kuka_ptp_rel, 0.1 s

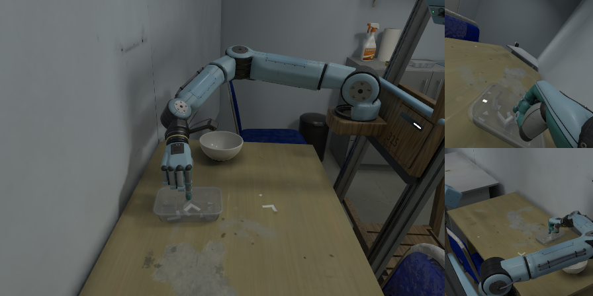R joints 18 82 75 88 -28 36 -61, 771 340 52, -14 33 -93, -11 93 35, 0, tips 21 44 80, 17 48 124, 6 43 75, -10 40 66, -22 39 60. Torso joints 535. Camera 661 990 524, 3 -89 -45, -100 -5 2

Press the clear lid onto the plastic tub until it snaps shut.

PTP_REL {A1 0.19, A2 -1.46, A3 0.74, A4 0.15, A5 0.71, A6 0.68, A7 0.80}
